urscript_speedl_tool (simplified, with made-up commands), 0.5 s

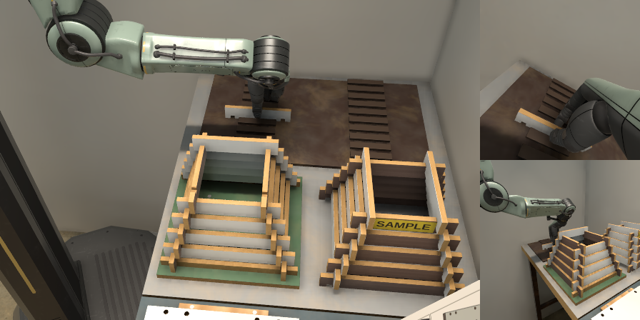R 26 774 900, -10 99 2, 22 0 98, 0, tips 20 44 149, 22 69 151, 8 53 90, -13 48 80. Base. Camera 818, -2 73 69, 100 2 0

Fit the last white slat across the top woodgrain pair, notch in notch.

speedl(in_tool([0.015, -0.006, -0.144, -0.03, 0.00, 0.27]), a=5)
rq_move(255)
set_thumb([0.002, 0.014, -0.006])
set_index([0.004, -0.016, -0.007])
set_middle([0.000, 0.000, -0.011])
set_ring([0.000, 0.000, -0.011])
set_base([0.000, 0.000, 0.000])
